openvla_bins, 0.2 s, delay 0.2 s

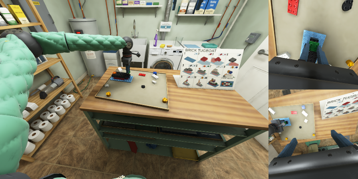R 264 -420 457, 0 76 65, 100 5 -6, 110. L -52 -157 751, 0 76 65, -21 64 -74, 25. Camera 469, 0 -76 -65

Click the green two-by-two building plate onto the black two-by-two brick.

128 128 128 128 128 128 255 129 132 132 128 128 128 0
